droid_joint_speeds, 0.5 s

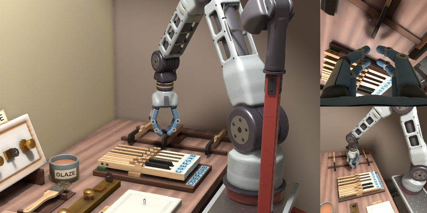R joints 36 25 116 1 39 113, 686 -286 96, 0 0 -100, -87 -50 -1, 13, tips 19 -15 147, 18 14 146, -18 15 147, -18 -15 147. Torso joints 370. Camera 11 1376 708, 37 -89 -28, -92 -39 1

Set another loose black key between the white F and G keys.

[0.14, 0.20, -0.32, -0.02, 0.12, 0.55, 0.89, 0.000, 0.000, 0.000, 0.000, 0.000, 0.000, 0.000, 0.000, 0.000, 0.000, 0.000, 0.000, 0.000]
